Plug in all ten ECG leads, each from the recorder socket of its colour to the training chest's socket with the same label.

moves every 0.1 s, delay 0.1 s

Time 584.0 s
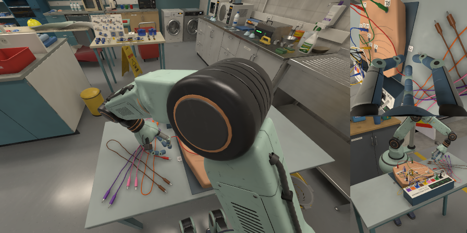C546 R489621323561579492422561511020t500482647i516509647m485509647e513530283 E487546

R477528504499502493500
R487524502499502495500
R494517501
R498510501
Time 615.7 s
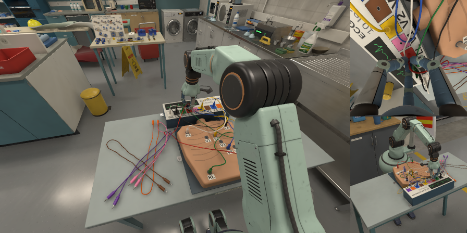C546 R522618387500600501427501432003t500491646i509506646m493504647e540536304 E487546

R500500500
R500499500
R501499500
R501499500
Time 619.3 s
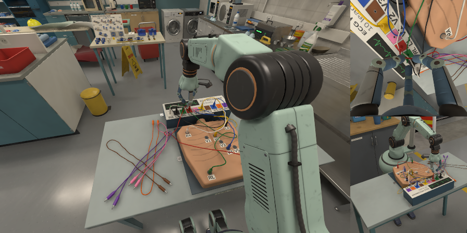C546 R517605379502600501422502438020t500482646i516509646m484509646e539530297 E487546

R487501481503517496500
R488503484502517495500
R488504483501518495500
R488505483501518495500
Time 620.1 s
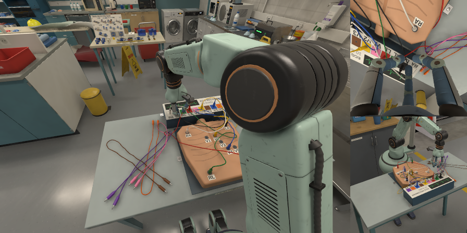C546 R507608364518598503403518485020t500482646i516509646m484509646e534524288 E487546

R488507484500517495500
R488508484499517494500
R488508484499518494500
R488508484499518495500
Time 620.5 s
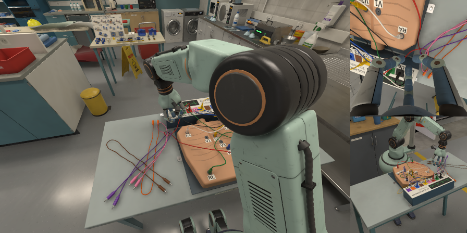C546 R502611357526597497404526511020t500482646i516509646m484509646e530525288 E487546

R489507484499517495500
R489507485498517495500
R488508485498517495500
R488509485497518496500
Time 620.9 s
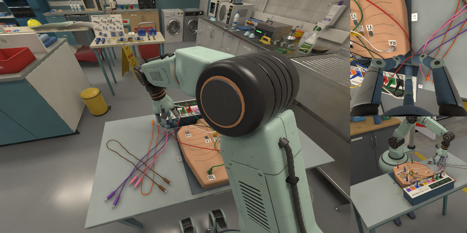C546 R497614350531594488412533535020t500482646i516509646m484509646e526528289 E487546

R489508485497518496500
R489508485497518495500
R489509485497517496500
R489509485496517496500
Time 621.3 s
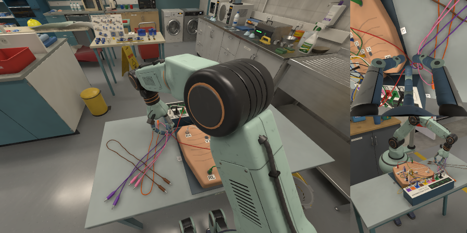C546 R492618343533591476427541555020t500482646i516509646m484509646e522532292 E487546

R489508485496517496500
R489508485496517497500
R490509485496518497500
R490509485495518497500
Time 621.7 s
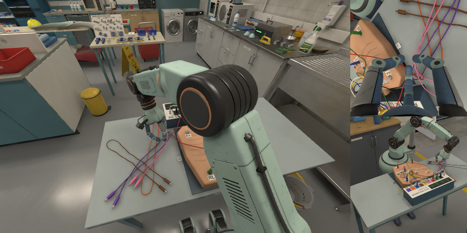C546 R487621335530588463446547569020t500482646i516509646m484509646e519535295 E487546

R490509485495517498500
R490508485495517498500
R490508485495517498500
R490509485495518498500
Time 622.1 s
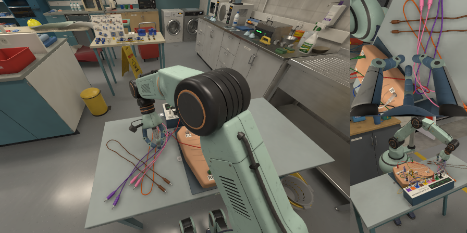C546 R482625328522584450468555577020t500482646i516509646m484509646e518538297 E487546

R490509485495518499500
R490509485495518499500
R490509485495517500500
R490509485495517500500
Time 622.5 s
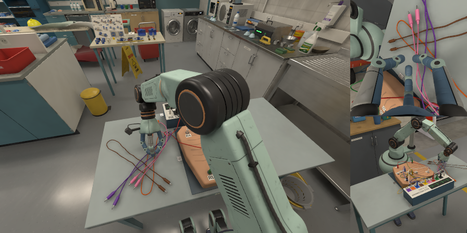C546 R478629321508579440490561579020t500482646i516509646m484509646e518539298 E487546

R491509485494518500500
R491508485494518500500
R491508486495516501500
R492507487496515501500
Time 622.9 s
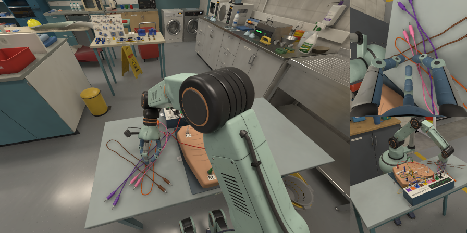C546 R473633315492574433510567573020t500482646i516509646m484509646e520538298 E487546

R493506488497512501500
R494504490498508501500
R495503492499504501500
R496502494
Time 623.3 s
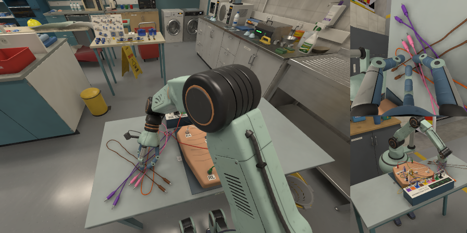C546 R469635310480571432520570568020t500482646i516509646m484509646e521536297 E487546

R497502496
hold
R500500500
hold
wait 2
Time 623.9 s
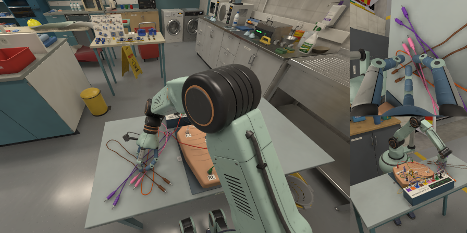C546 R469635308480571432520570568020t500482646i516509646m484509646e521536297 E487546

R499498494501503499500
R498496488502507499500
R498499483504510498500
R498505482504512498500
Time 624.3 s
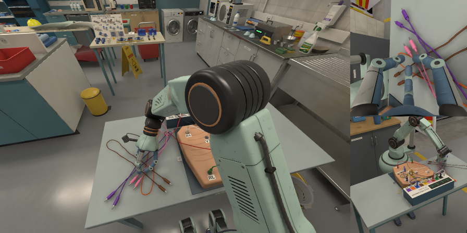C546 R468635305476573436526569568020t500482646i516509646m484509646e522533294 E487546

R499511488503510498500
R500515495503508498500
R500514499
R500511500
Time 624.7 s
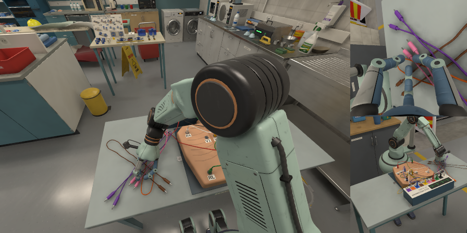C546 R467640301470576443537565567020t500482646i516509646m484509646e524529290 E487546

R498506498
R497503495
R497501493i500500501
R497500493
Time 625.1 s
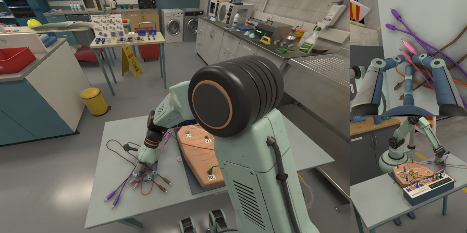C546 R466642300470577443537564567020t500482646i515509646m485509646e523530291 E487546

R496500493
R496501494
hold
R499500499i501501500
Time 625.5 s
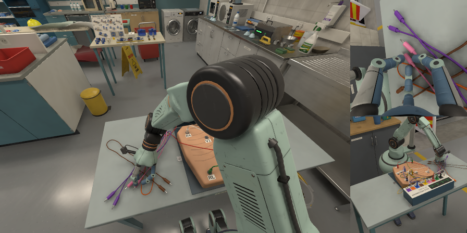C546 R465642297470577443537564567019t500482646i515508647m485509646e523530290 E487546

hold
hold
hold
Ri501502501
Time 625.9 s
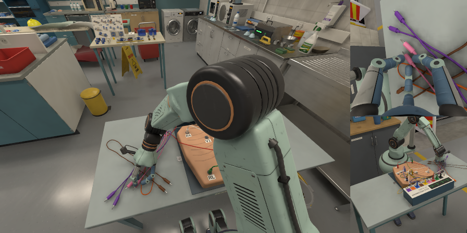C546 R465642297470577443537564567020t500482646i515508646m485509646e523530289 E487546

Ri497498500m504498500
Ri491495497m508495497
Ri491495496m509495497
Ri490495495m509494495
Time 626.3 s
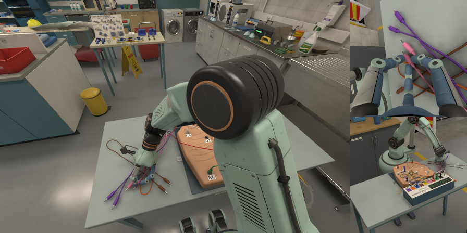C546 R465642297470576443537564567014t500482646i512506646m488507646e523530289 E487546

Ri488496493m511495494
Ri488497494m510497495
Ri489499495
Rm511499495
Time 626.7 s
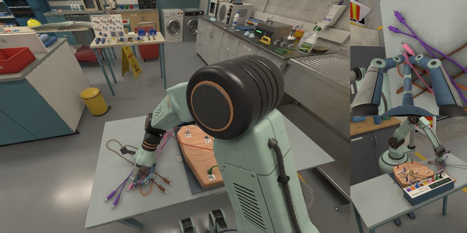C546 R465642297470576443537564567011t500482646i510503644m488504645e523530289 E487546

hold
hold
Rt500498500i508508503m494507502
Ri509509503m493508502
Ri510509503m493508502
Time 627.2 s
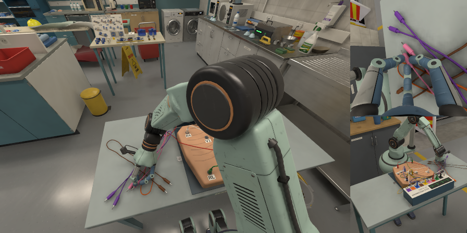C546 R465642297470576443537564567013t500482646i511504645m487505645e523530289 E487546

Ri508506502m497503501
R500499500i505505501
R500497501
R502493503i503504501m501500500
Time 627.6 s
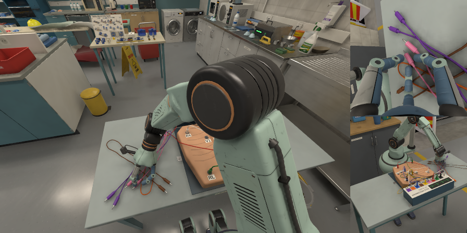C546 R465642297470576443537564567026t500480646i519511647m482511647e523529289 E487546

R505488508i501502501
R508486513i498499500
R510489518500500501500i496496499
R509494518m500499500
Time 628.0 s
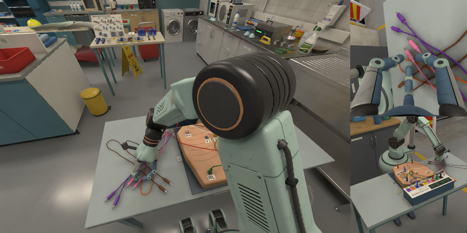C546 R467637300470577443537564567028t500480646i521514648m483511647e525528288 E487546

R507497514
R504499508
R502500503
hold
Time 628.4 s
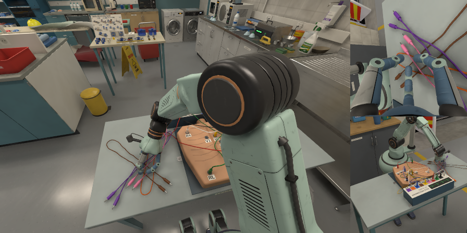C546 R470635306469576443536565567024t500480646i518510647m483510647e527529290 E487546

hold
R500500500
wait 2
R496501491500504500500
R491503481500508499500
R489508477500510499500
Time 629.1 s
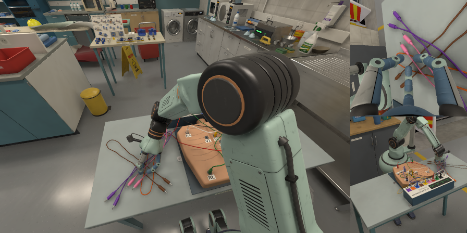C546 R469636305468576444538565566024t500480646i518510647m483510647e527528289 E487546

R490512479500510500500
R494514486500507500500
R497513492
R498508497
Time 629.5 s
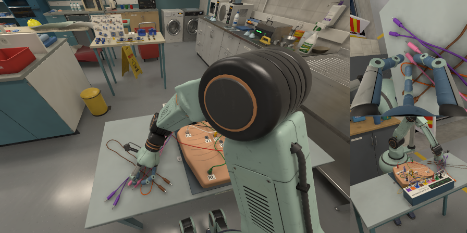C546 R465640297461576449547564561024t500480646i518510647m483510647e526526286 E487546

hold
hold
Ri495497500m506498500
Ri492496498m510496497
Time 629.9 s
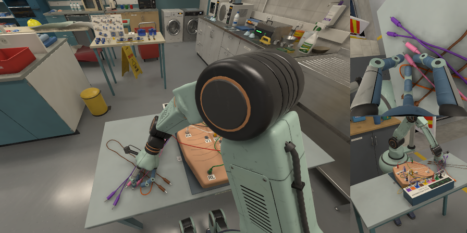C546 R465642296461576449547564560023t500480646i517509646m483509647e525527287 E487546

hold
hold
Rm504499498
hold
